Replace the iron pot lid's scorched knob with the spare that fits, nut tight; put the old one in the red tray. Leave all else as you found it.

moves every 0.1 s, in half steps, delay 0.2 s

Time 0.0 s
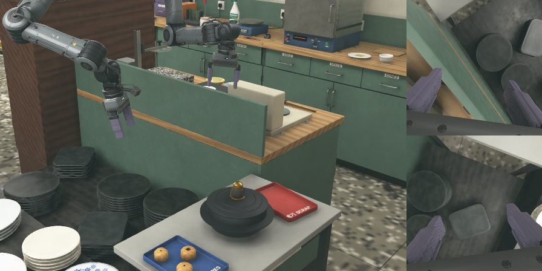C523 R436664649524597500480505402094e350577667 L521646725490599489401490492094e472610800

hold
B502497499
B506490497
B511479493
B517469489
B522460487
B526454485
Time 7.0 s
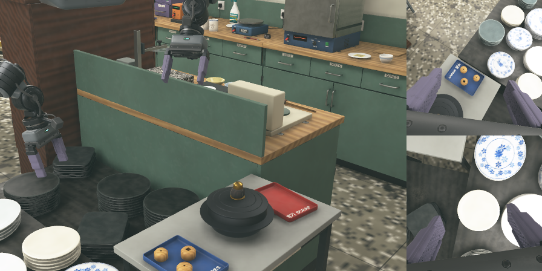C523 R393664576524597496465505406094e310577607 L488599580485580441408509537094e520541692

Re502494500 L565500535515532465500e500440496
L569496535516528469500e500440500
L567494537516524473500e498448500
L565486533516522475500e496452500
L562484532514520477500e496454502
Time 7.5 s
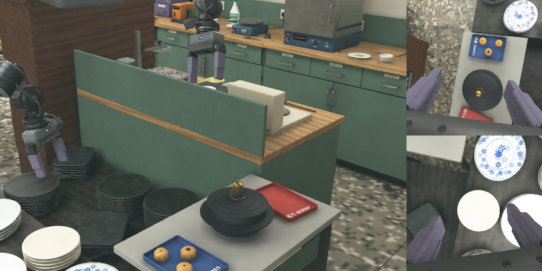C523 R393664576524597496465505406094e310577607 L505600590498590457433531568094e521523691

L558486530513516481500e496460502
L552486528511512483500e496466504
L544484525511510485500e496472504
L538486521509510487500e496476502
L531488516507508491500e496480502
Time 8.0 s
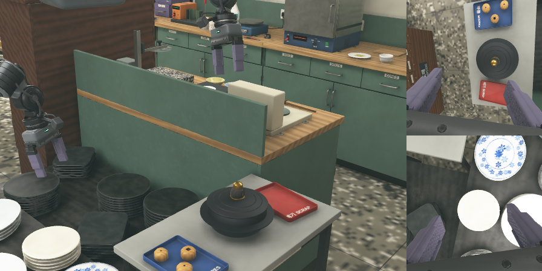C523 R393664576524597496465505406094e310577607 L521596599510594468453533582094e520512693

L525490512506504494500e498486504
L517492509504502496500e498490502
hold
L500500502
hold
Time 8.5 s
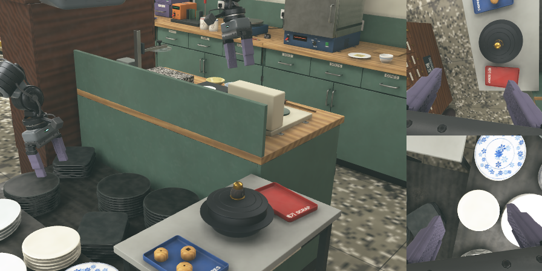C523 R393664576524597496465505406094e310577607 L529593603516595473461531587094e520507693

hold
R518492503502500498460 L500502502500502500460
R539482507504500494460 L498504502500504500500
R563472509503502492460
R577464512505502490500
R589458514507502487460
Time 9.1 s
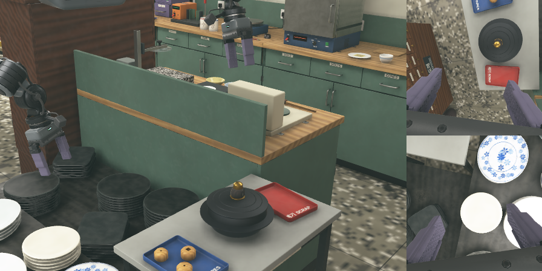C523 R397662577526597498465507406094e312578606 L529594604516595473462531587092e520507694

R593456513507502487460
R595456515507502485460
R593456515507500485460
R593456515507500487500e564518493
R593456513509502487500
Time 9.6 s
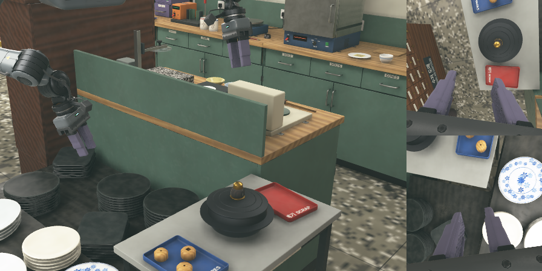C523 R421651581537593502465517408026e326583603 L529594604516595473462531587054e520507694

R593456515509502487500
R593456513507502485500
R593456515507502485500
R593456515507502487500
R593454513507502487500
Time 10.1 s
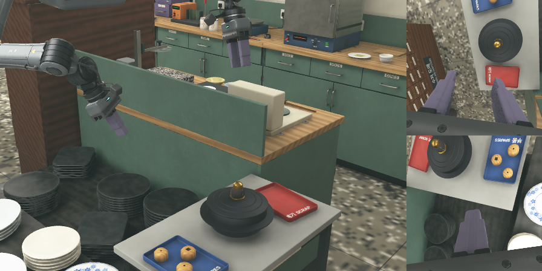C523 R447639585549587509466528410000e344586601 L529594604516595473462531587054e520507694

R593456513507502485500e568498503
R593456515509502485500e571496505
R593456515509500487500e570490503
R591454513507500487500e568486503
R591454515507502487500
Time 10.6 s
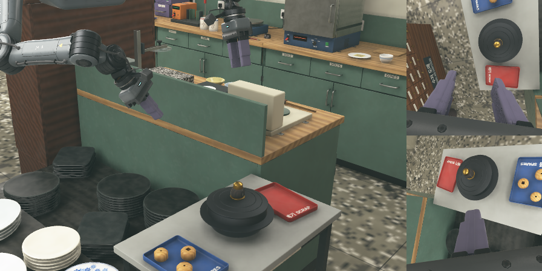C523 R473627589559579514469539413000e363585601 L529594604516595473462531587054e520507694

R591454515507502485500
R591454513507502485500
R587458514507502487500
R579462512507500489500
R559470508505500492500
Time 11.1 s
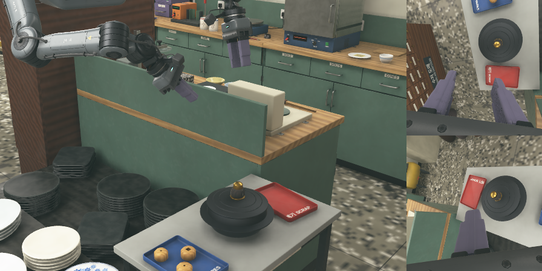C523 R498614593569570519474549417000e382580602 L529594604516595473462531587054e520507694

R538480505504502494500
R518490503
hold
hold
hold
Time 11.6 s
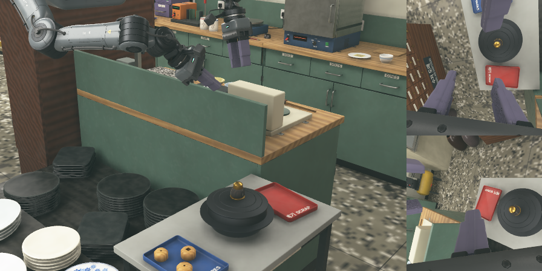C523 R513607596573564522477554419000e393574604 L529594604516595473462531587054e520507694

hold
R500504500 L500504500
R500510500e502514506 L500510500e498508498
R500518500e502522504 L500518500e498518498
R500526502e500528500 L500524502e500526500
R500530500e500532500 L500530500e500532500
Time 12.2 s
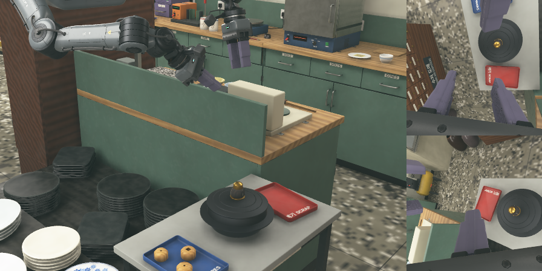C523 R513608596573564522477554419000e393576604 L529595604516595473462531587054e520508694

R500538500e500538500 L500538500e500538498
R500544500e500542500 L500544500e500542498
R500550500e498544500 L500548500e500546498
R500552500e498546502 L500552500e500548498
R500548500e498544502 L500548500e500546498
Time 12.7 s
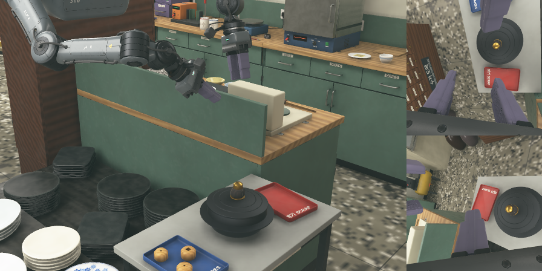C523 R513618596573564522477554419000e393585604 L529604604516595473462531587054e520517694

R500542500e500542500 L500542500e500542500
R500542500e500542500 L500540500e500542500
R500542500e500542500 L500542500e500542500
R500540500e500540500 L500540500e500542500
R500538500e500540500 L500540500e500540498
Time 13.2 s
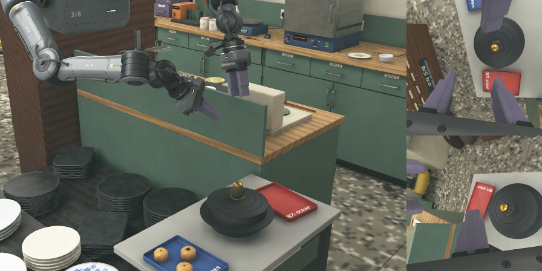C523 R513631596573564522477554419000e393597604 L529617604516595473462531587054e520529693

R500538500e500540500 L500538500e500540500
R500538500e500540500 L500538500e500538500
R500540500e500540500 L500540500e500540500
R500540500e500540500 L500540500e500540498
R500540500e500540500 L500540502e500540500
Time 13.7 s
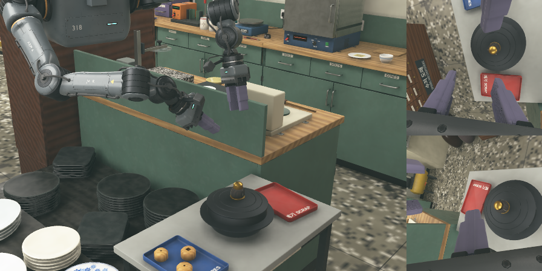C523 R513642596573564522477554419000e393609604 L529629604516595473462531587054e520541693

R500542500e500540500 L500542500e500542500
R500540500e500540500 L500540500e500540498
R500538500e500540500 L500538500e498540498
R500538500e500540500 L500538500e500540500
R500538500e500538500 L500538500e500538500
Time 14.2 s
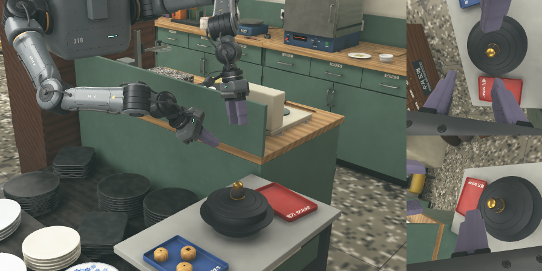C523 R513653596573564522477554419000e393620604 L529640604516595473462531587054e520552693

R500536500e500538500 L500536500e500538498
R500540500e500540500 L500540500e500540498
R500540500e500540500 L500540500e500540498
R500540500e500540500 L500540500e500540498
R500540500e500540500 L500540500e500540498
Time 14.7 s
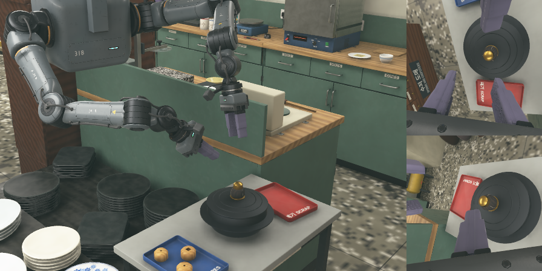C523 R513664596573564522477554419000e393631604 L529651604516595473462531587054e520563693

R500540500e500540500 L500540500e500540498
R500540500e500540500 L500540500e500540500
R500538500e500540500 L500538500e500540500
R500538500e500540500 L500538500e500540500
R500540500e500540500 L500538500e500540500
